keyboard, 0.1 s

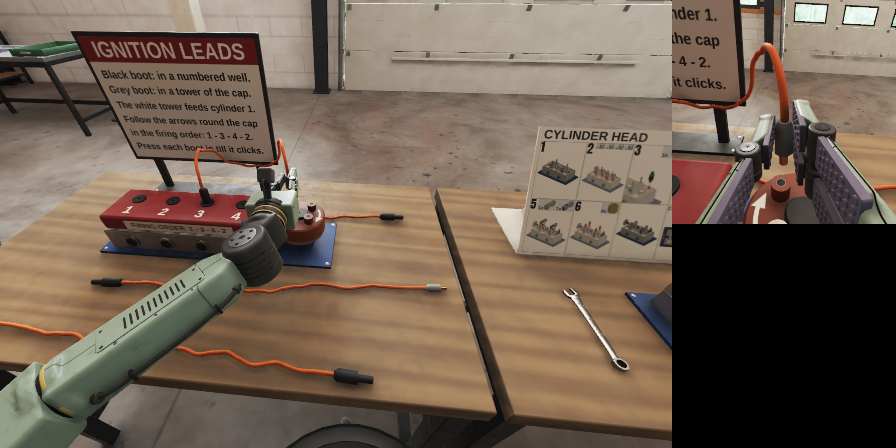R -107 318 519, 6 9 99, 100 -4 -5, 14. Base. Camera 501, 0 65 76, 100 0 0

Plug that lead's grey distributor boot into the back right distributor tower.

> d1 f7 w1 i1 e1 j1 x14
